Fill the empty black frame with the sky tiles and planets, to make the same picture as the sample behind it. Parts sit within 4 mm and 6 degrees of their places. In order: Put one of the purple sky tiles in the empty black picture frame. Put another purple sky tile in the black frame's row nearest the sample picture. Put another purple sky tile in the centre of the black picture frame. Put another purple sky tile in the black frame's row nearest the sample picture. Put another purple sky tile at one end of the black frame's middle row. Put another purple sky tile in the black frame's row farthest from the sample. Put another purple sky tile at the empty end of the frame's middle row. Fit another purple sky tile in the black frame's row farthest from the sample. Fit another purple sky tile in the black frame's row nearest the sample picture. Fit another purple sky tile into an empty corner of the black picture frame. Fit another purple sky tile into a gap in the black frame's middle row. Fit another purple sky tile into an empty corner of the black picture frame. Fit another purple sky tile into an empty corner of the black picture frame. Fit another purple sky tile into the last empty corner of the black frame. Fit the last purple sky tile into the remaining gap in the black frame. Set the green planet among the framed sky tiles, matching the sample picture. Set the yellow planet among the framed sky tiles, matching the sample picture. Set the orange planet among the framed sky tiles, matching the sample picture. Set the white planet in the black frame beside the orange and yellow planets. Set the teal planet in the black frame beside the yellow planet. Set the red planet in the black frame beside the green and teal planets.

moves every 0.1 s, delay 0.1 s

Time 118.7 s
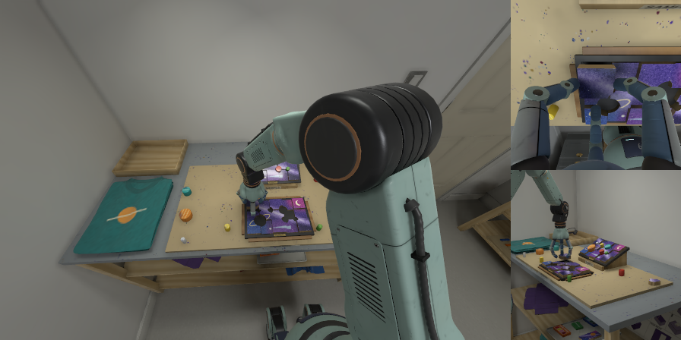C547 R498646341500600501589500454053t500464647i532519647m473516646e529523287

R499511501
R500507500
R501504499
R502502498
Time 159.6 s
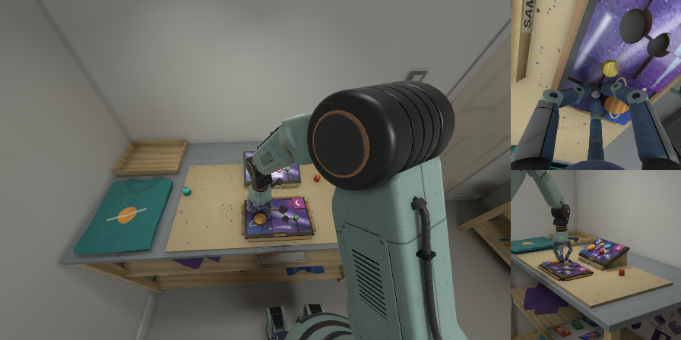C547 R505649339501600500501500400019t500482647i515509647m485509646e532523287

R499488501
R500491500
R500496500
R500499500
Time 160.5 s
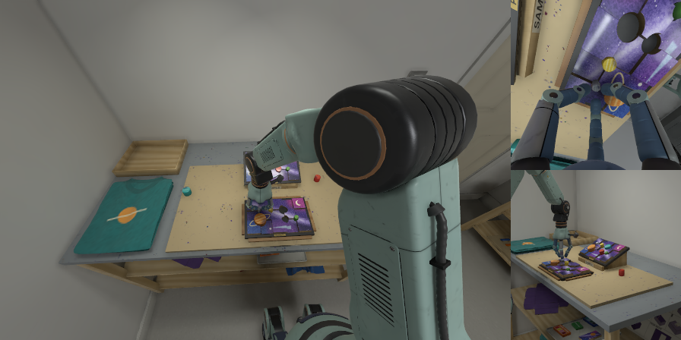C547 R505645339501600500501500400019t500482647i515509647m485508646e533521285

B501523500
R498500500500500500500 B501528500
B501531500
B501531500
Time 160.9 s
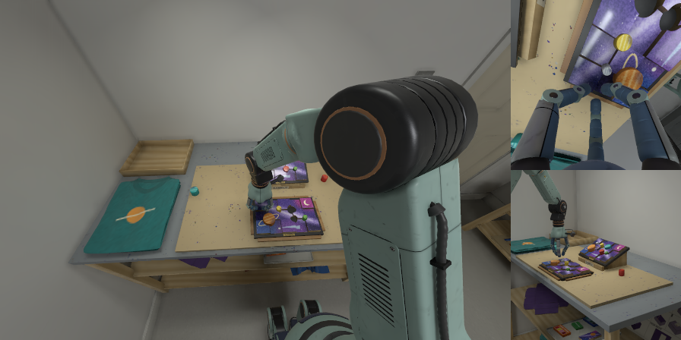C547 R505644339500600500501500400019t500482647i515509647m485508646e535520285

B501529500
B500525500
B500519500
B500512500
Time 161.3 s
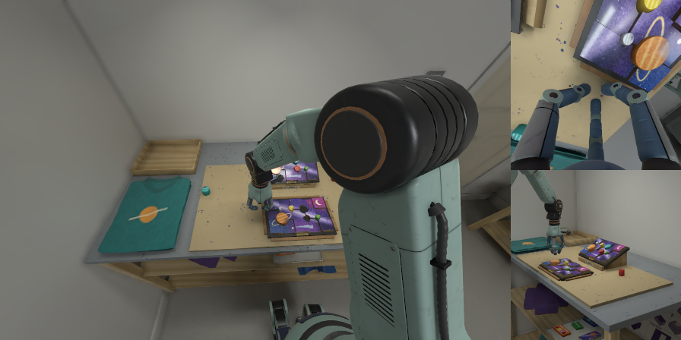C547 R506644339501600500501500400019t500482647i515509647m485508646e535520285

hold
hold
R500500501 B500500500
R492500504500501500500
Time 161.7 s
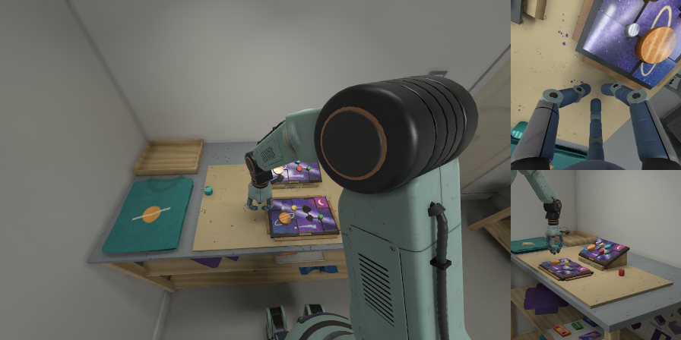C547 R505644340500600500501500400019t500482647i515509647m485508646e533520285

R480500508t500498500i502501500m498501501
R466500515500503500500
R453500522500504500500t500495500i505502500m495503500
R445501526500505500500
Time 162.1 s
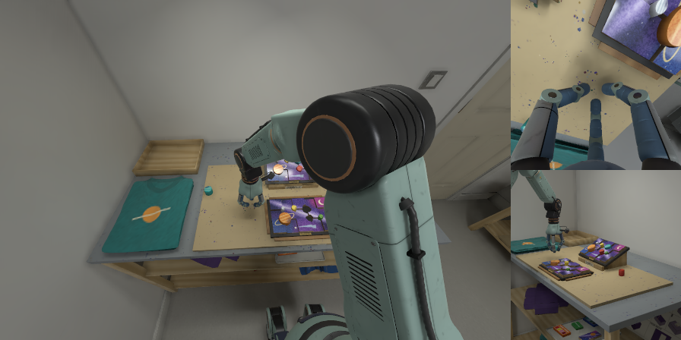C547 R494644345501600500497500400022t500481647i516510647m484509647e529524288

R441501527500505501500t500496500i504502500m496503500
R440500527501505501500t500495500i504503500m495503500
R441500527501505501500t500495500i504503500
R443501526501504501500t500494500i505503500m495503500
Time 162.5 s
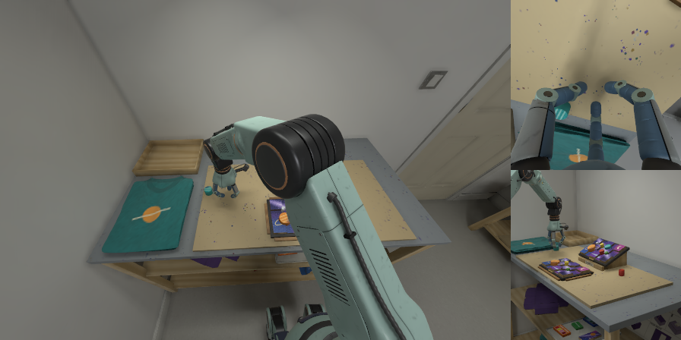C547 R469644356501600500490500401033t500475647i521512647m479512647e515537295

R447502524500504501500m496502500
R461503518500503501500t500497500i504502500m496502500
R475504512501502501500
R488502506
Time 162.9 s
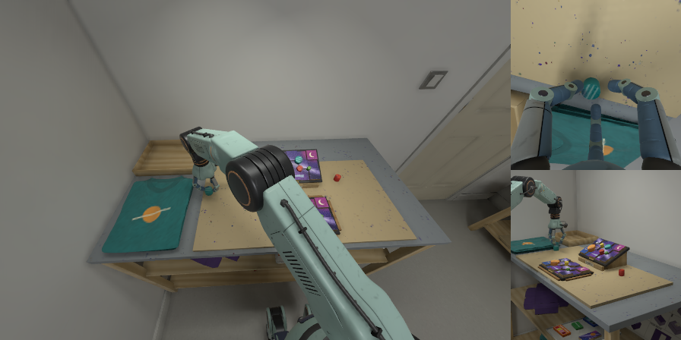C547 R449645365500600500485500401044t500470647i526515647m474515647e503556301

hold
hold
hold
hold
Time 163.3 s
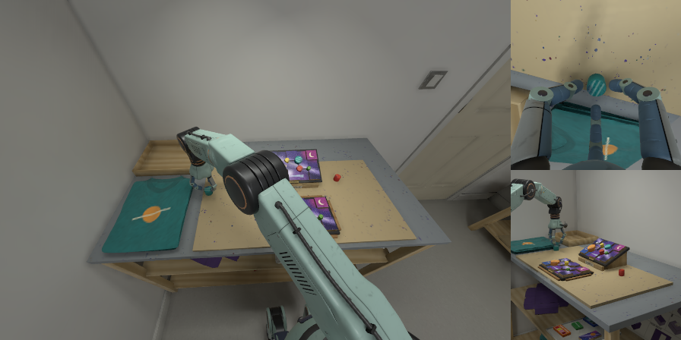C547 R447645366500600501484501401046t500470647i527516647m473515647e501560302

R499504499
R498508498
R498511499
R499512500t500502499i498499499m501499499
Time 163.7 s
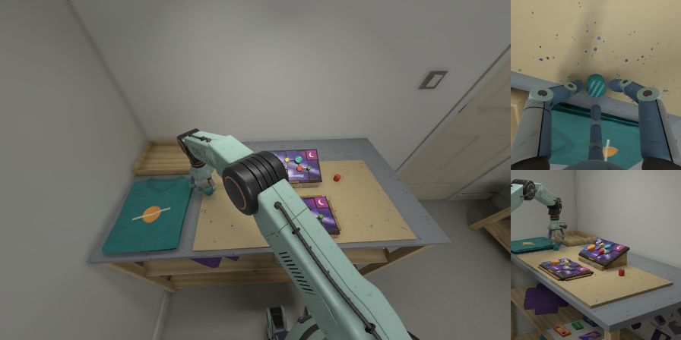C547 R447648366500600501484501401046t500470647i527516647m473515647e501561302

R500509500t500501500i498499500m502499500
R501506500t500506500i495497500m504498500
Rt500505500
Rt500505500i495497500m504498500
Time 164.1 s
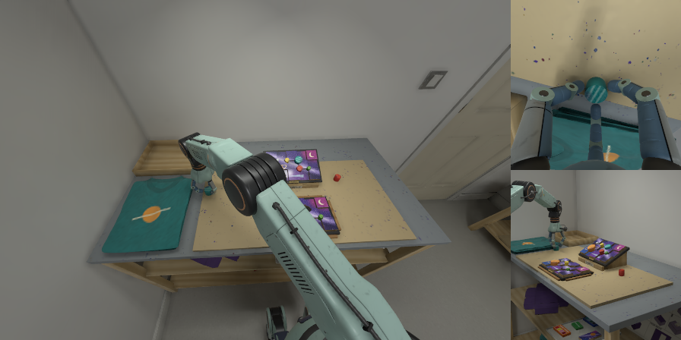C547 R447651366500600501484501401039t500473647i524514647m475514647e500562302

Rt500505500i495497500m504498500
Rm504498500
Rt500501499i498499499m501499499
Rt500503498i495497497m505497498
hold
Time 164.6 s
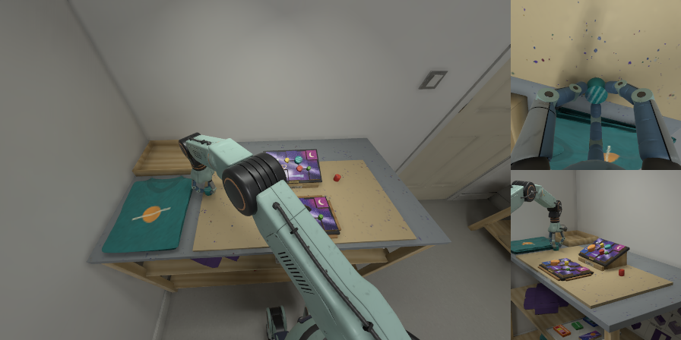C547 R447651366500600501484501401033t500476647i521512647m478513647e500562302

R501499500
R508494498500505500500
R518487496500513500500i496498499
R534480492500524500500
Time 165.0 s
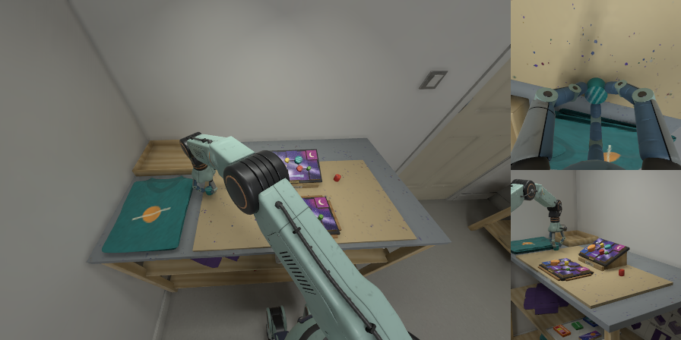C547 R449650365500600501479501402032t500477646i521512646m478512647e501560302

R548477490500533500500
R556481488500539500500
R559488487499541500500
R559494487499542499500
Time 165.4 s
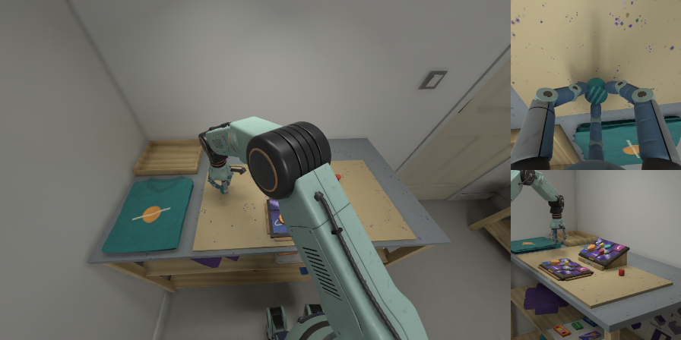C547 R470642361499600501433500425032t500477646i521512647m478512646e513541298

R559498487499542499500
R560500487499542500500
R560500487500542500500
R559500487500541499500
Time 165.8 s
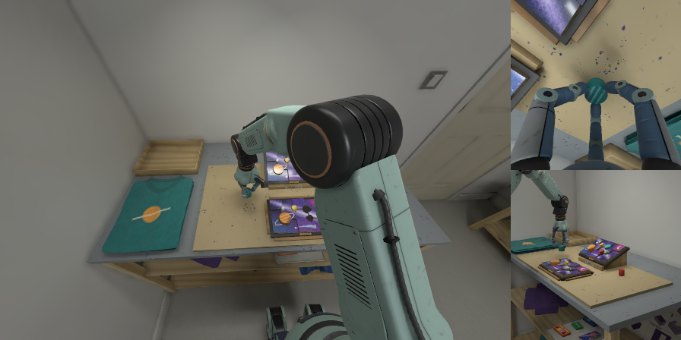C547 R496641355499600501402499479032t500477646i521512647m478512646e527528293

R559500487499541499500
R558500487499542499500
R558500487499542499500
R558500488500541500500
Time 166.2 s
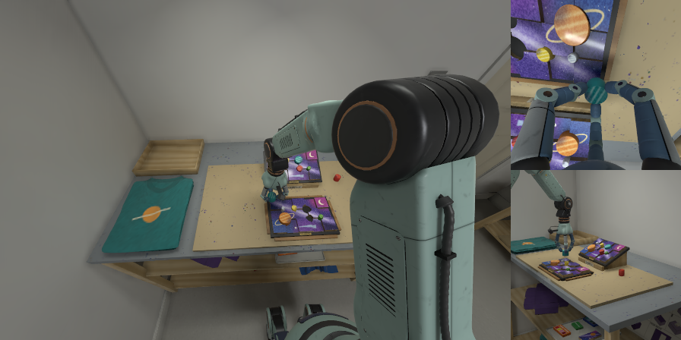C547 R522641349500600501409499541032t500477646i521512647m478512646e539521287

R558500488500541500500
R557500487499540499500
R552500488499537499500
R539500492500528499500
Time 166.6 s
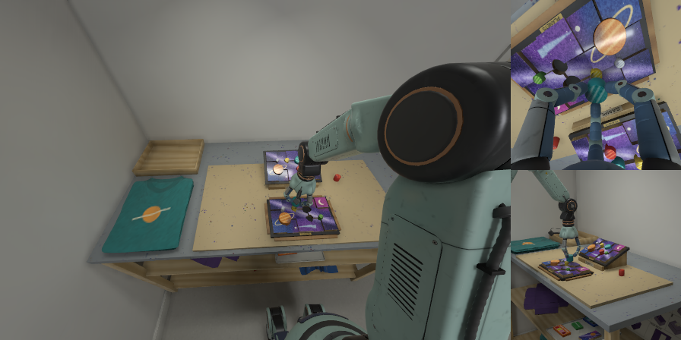C547 R546641343499600501449499586030t500478646i520511647m479512646e549517283

R525500495500518499500t500502500i497498499
R512500498500508499500
Rt500499501i500500501m500500501
R500500500500500500500t500501500i498499500m502499500
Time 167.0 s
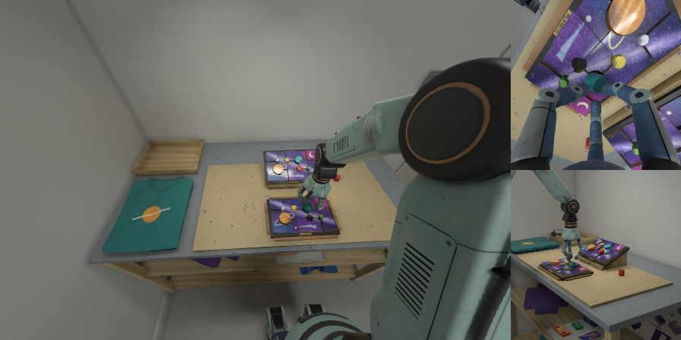C547 R556641341500600501470499595023t500480646i516509645m482510645e553515281

Rt500500501i500500501m500500501
Rt500499501i502501501m499501501
hold
Rt500499500
Rt500498500i502501500m498501500
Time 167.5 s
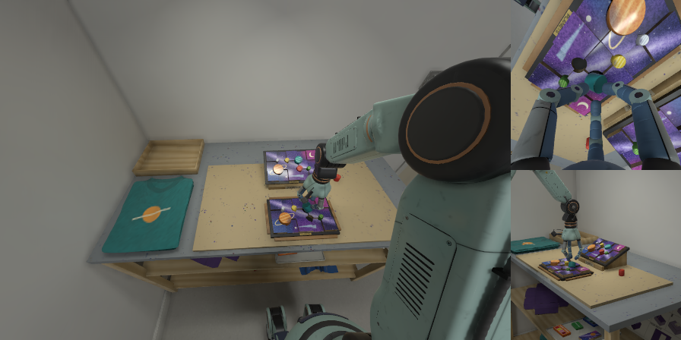C547 R556641341500600501470499595025t500479647i518510647m482510646e553515281

R501500500501502504500m499501500
R501501500503504508500t500496500i504502500m497502500
R501501499505506512500
R502501499506507515500t500495500i505503500m495503500
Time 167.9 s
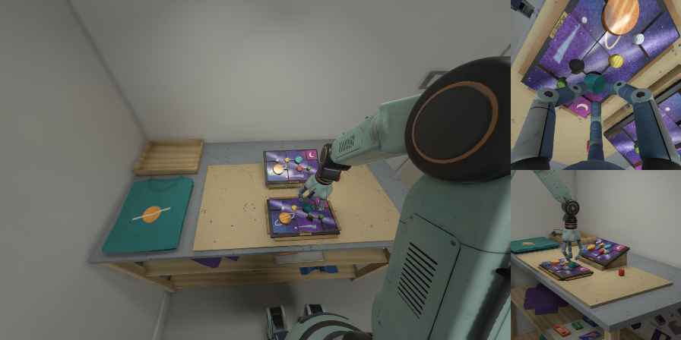C547 R556641341492600504474494596030t500476647i520511647m480512647e555515281

R502502499507508517500t500496500m496502500
R502502499507508518500t500495500i504503500m495503500
R502502499507508518500t500496500i504502500
R502502500507508517500t500495500i505503500m495502500
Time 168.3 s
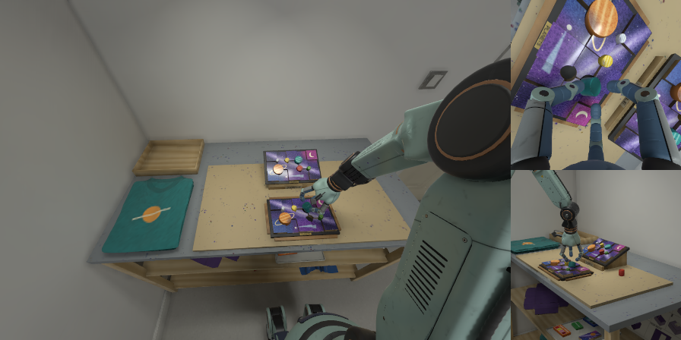C547 R556642341468594516489479597041t500471647i525514647m475515647e560515280

R502502500507508517500t500496500m496502500
R502502500507508517500t500496500i504502500m496502500
R502502500506507514500t500497500
R501501500504505510500i502501500
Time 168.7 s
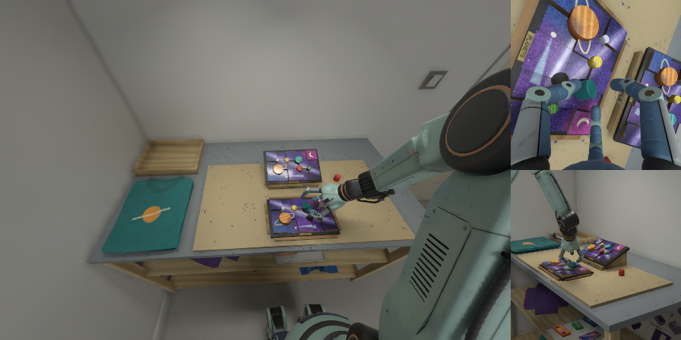C547 R556642341449581530507469595052t500466647i529517647m471517647e567517282

R500500500502502505500
hold
hold
R499503500
R498505501
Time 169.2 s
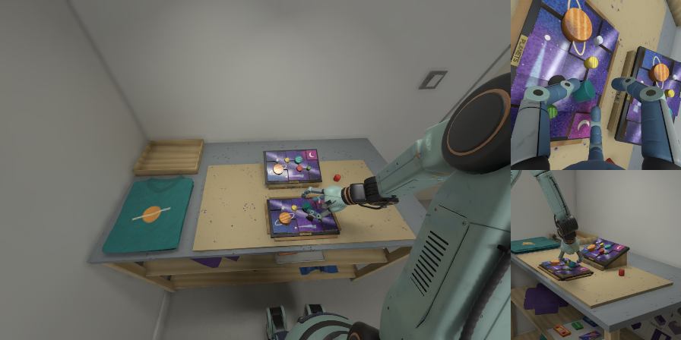C547 R556642342445577534512467594054t500465647i531517647m470517647e570519284

R498507501
R497509501
R497510502
R497509502
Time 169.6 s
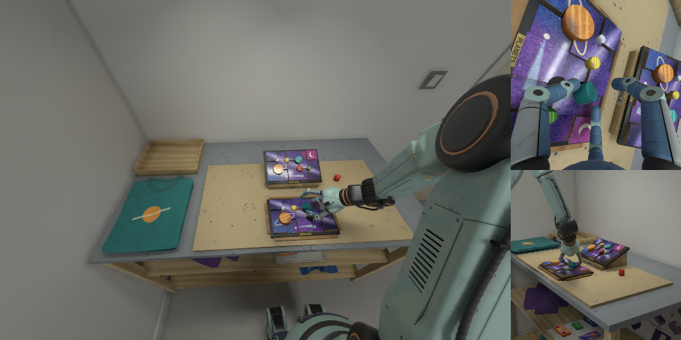C547 R556645342445577534512467594054t500465647i531517647m470517647e570521286

R497507501
R498505501
R499503501
hold
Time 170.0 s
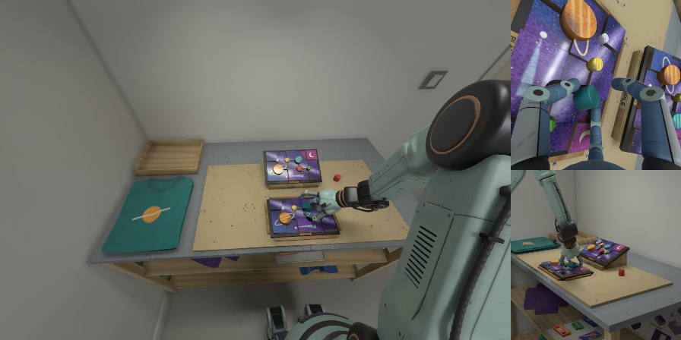C547 R554649343445577533512467594054t500465647i531517647m470517647e571523289

hold
Rt500501500i499499500m501500500
Rt500504499i495497499m505497499
Rt500505500i495498500m504498500
Rt500502500i498499500m502499500
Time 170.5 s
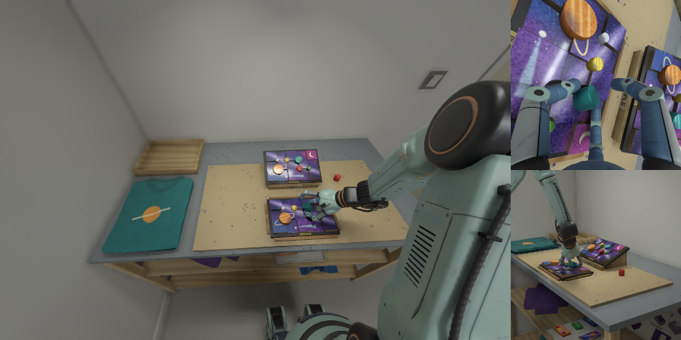C547 R554649343445577534511467594050t500467646i528516646m472516646e571523289

Rt500503499i496498499m504498499
Rt500505500i496498500m504498500
hold
Ri497498501m503498501
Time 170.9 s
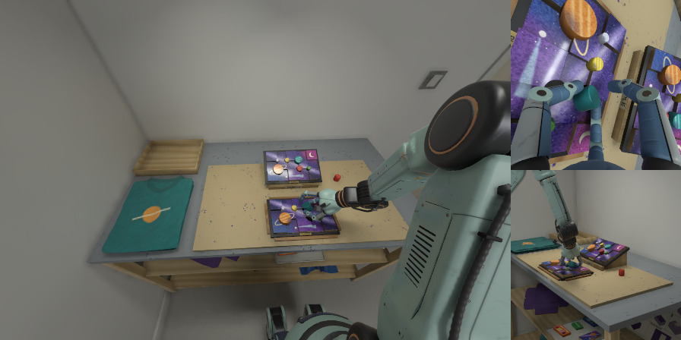C547 R554649343445577534512467594041t500471646i524514646m476514646e571523289

Rt500501500i499499500m501499500
Rt500502498i497498498m504497498
R500500500
R500496500t500505499i496498499m505496499
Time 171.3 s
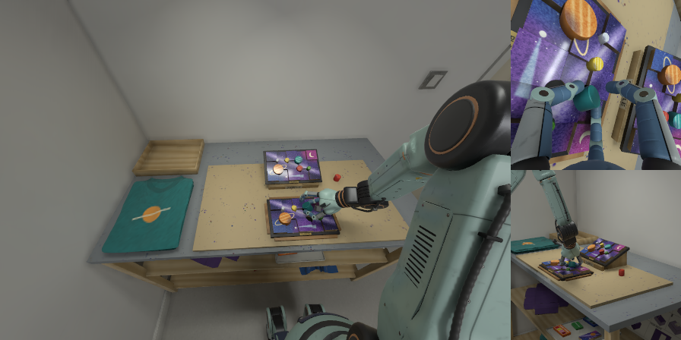C547 R554649343445577534512467594037t500472646i521512646m477514646e571523289

R500491500
R500486500m503496499
R501483500
R504483501499500499500
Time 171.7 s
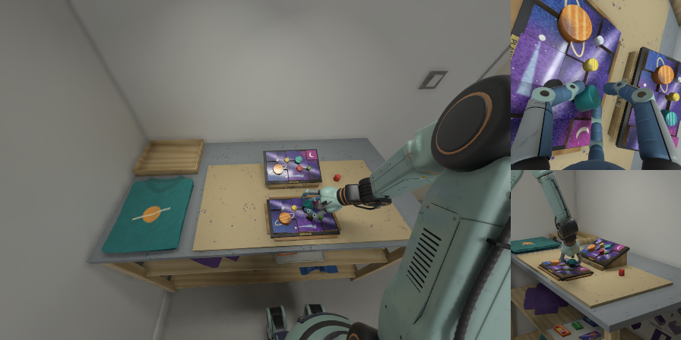C547 R554644343445577534512467594034t500473647i518511645m478514647e570521286

R507487502498499497500
R514492503495499493500
R522497505493500489500
R527500507492500486500
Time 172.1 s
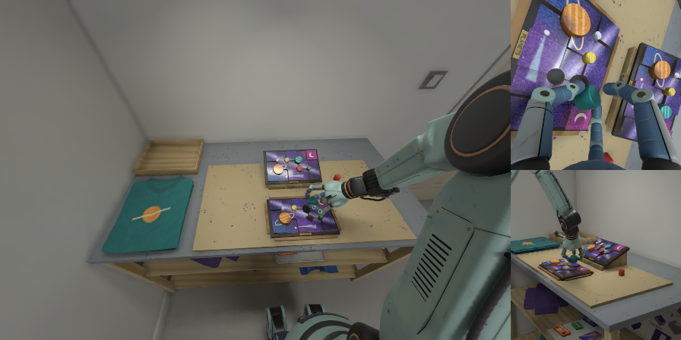C547 R559640343451582529509472595034t500473647i518511645m477515647e568517282

R531501507491500484500
R532501507490500483500
R533501508490500483500
R533502508490500483500
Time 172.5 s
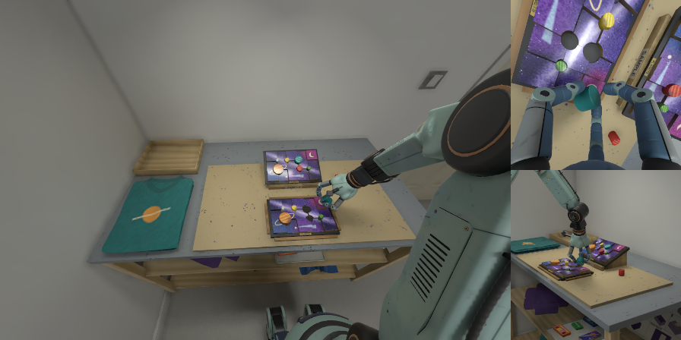C547 R574640346472595517503484599034t500473647i518511645m477515647e567517282

R533503507490500483500
R533506507490500483500
R532510507491500483500
R530515506491500484500
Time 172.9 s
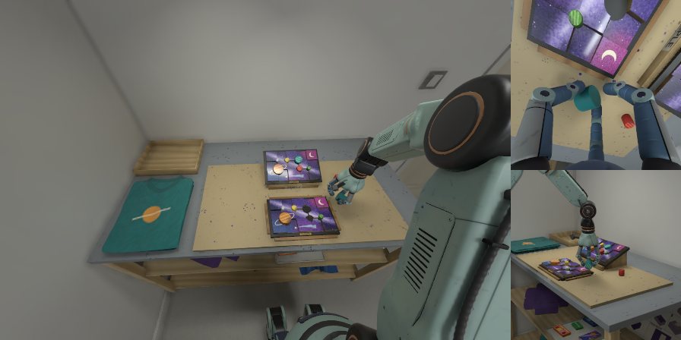C547 R589642349496600502501498600034t500473647i518511645m477515647e568521287

R525517505492500487500m503494498
R518516503495500490500
R511512501497500494500
R504506500498500497500
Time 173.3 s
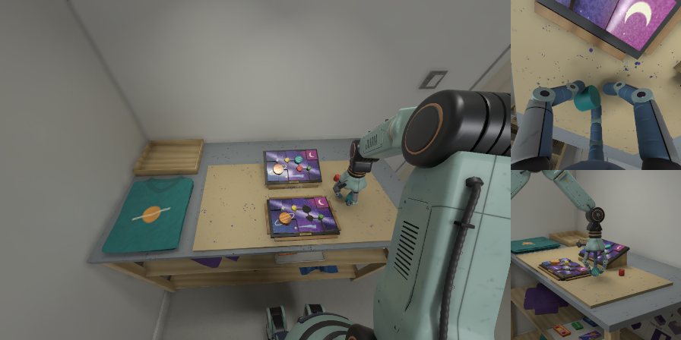C547 R599649351513599493502507600034t500473647i518511645m477514647e569527295

hold
hold
hold
R500504500
R500508500
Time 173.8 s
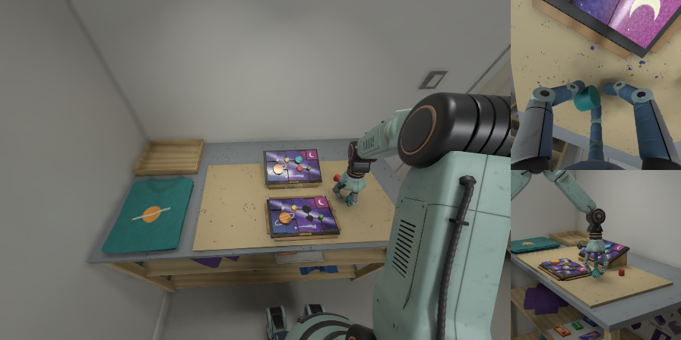C547 R600650351515599492502508600034t500472647i518511645m477514647e569529296

R500509499
R500507499
R500505500
R500504500
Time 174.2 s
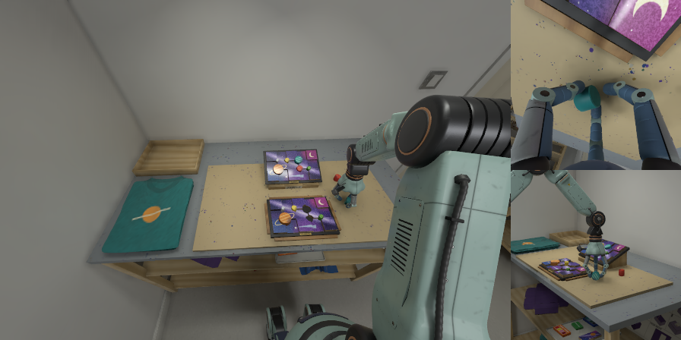C547 R600653350515599492502508600034t500472647i518511645m477514647e570530298

hold
R500501500t500503499m502496499
Rt500501500m501499500
Rt500499500i501501500m499501500
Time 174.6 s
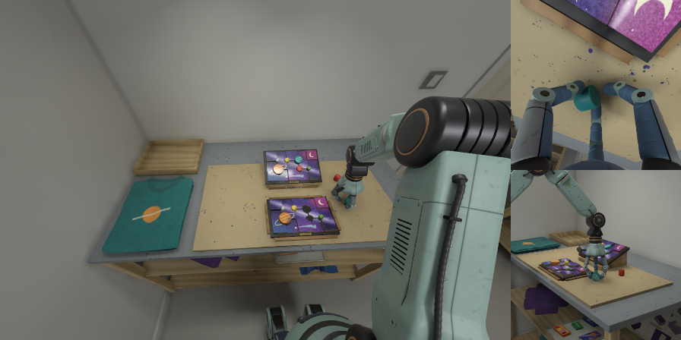C547 R600654351515599492502508600034t500472647i518511645m477514647e570531298

Rt500497500i503502500m497501500
Rt500495500i505503500m495502500
Rt500491500i511506501m491504500
Rt500494500m494503500
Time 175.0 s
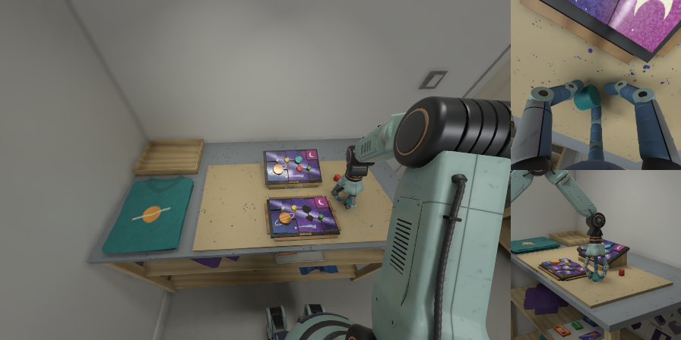C547 R600654351515599492502508600040t500470647i520512645m474515647e570531298

Ri508504501
hold
hold
R500500500501500501500i501501500
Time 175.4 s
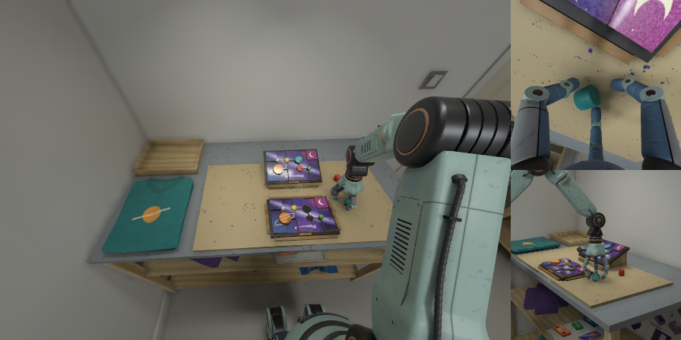C547 R600654351515599492502508600055t500464647i530517646m469518647e570531298

R501497499503500505500
R503494498506500510500
R506491497509500516500
R507489496512500521500
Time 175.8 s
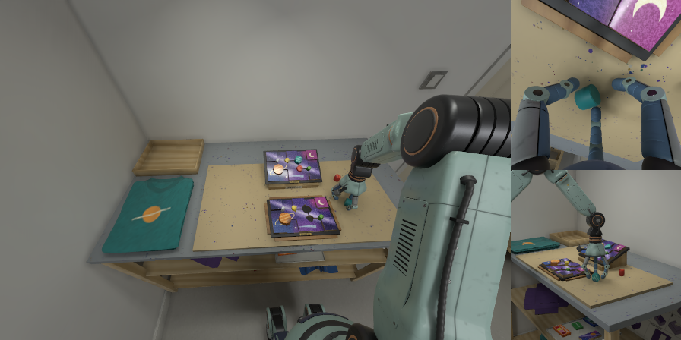C547 R600653350507600496501504600056t500464647i531518646m469518647e572529296

R507488496513500523500
R508488497514500524500
R508489497514499524500
R508491497514499524500
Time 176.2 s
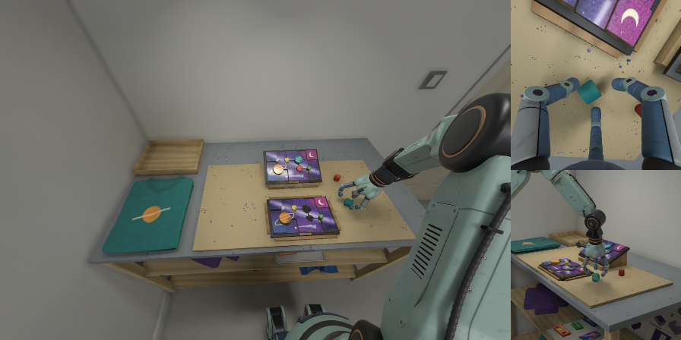C547 R602648349475596514503486599056t500464647i531518646m469518647e582527290

R508494497514500524500
R508497497514500523500
R508500497514500523500
R507501496514500523500
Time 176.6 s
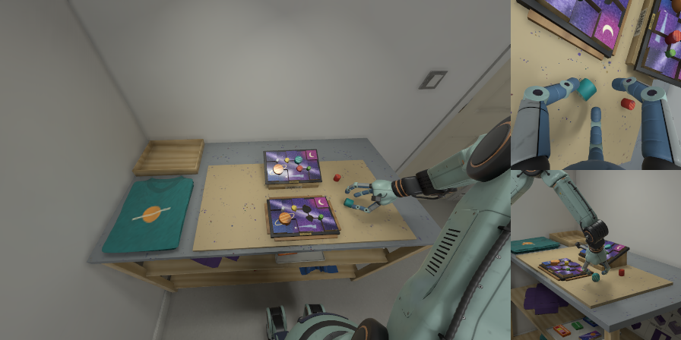C547 R605644348444577532510468594056t500464647i531518646m469518647e595533288

R506501497512500519500
R504501498508500513500
R502501498504499507500
hold
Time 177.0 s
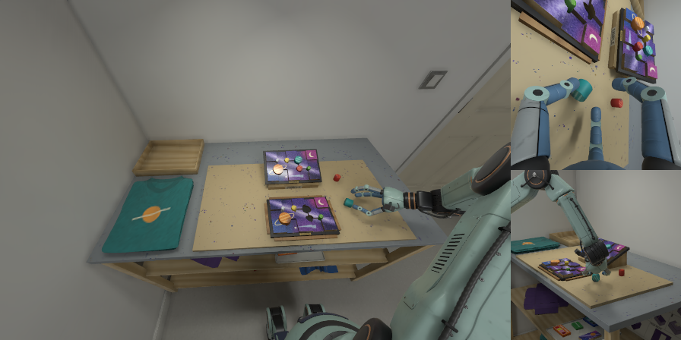C547 R607644347426552543521456588056t500464647i531518646m469518647e607544289

R500500500
hold
hold
R499503501
R498506501
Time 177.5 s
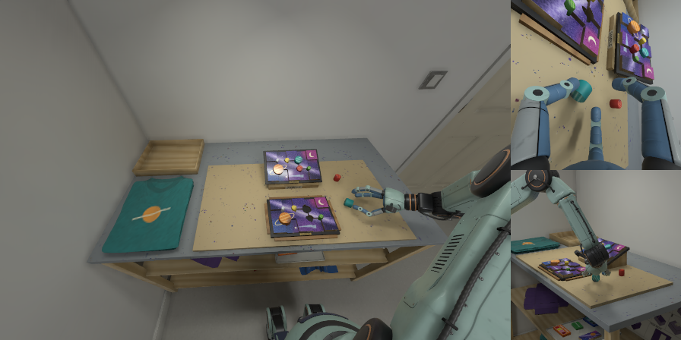C547 R607644347425550543521456587056t500464647i531518646m469518647e608546289

R496509501
R495511501
R495512502500501500500
R496511502
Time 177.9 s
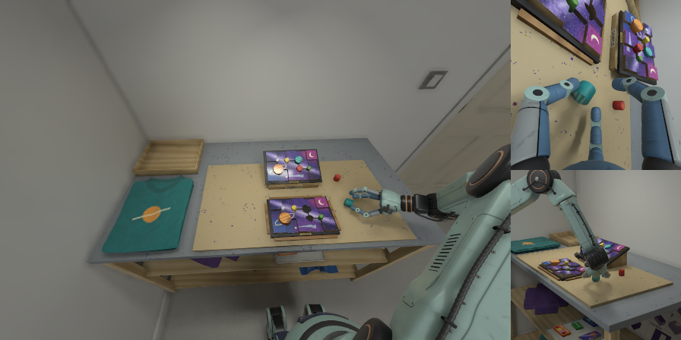C547 R606647347425550543521456587056t500464647i531518646m469518647e609548291

R496509502
R497507501t500502499m501499499
Rt500505498i496497499m505497498
R500501500t500503500i498498500m503498500
